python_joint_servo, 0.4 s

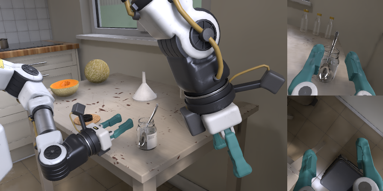R joints 58 21 23 120 -21 21 -163, 398 -434 171, 29 -21 -93, -60 -80 0, 62. L joints 9 114 61 103 -36 -108 108, 443 -104 109, 98 -1 18, -1 -100 0, 34. Torso joints 634. Camera 73 -600 384, 64 70 -31, 73 -68 -4
right.servo_j([1.008, 0.361, 0.394, 2.094, -0.369, 0.364, -2.837])
right.gripper.move(0.062)
left.servo_j([0.150, 1.986, 1.066, 1.790, -0.631, -1.879, 1.887])
left.gripper.move(0.034)
torso.move(0.634)

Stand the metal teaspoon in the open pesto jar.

finish()
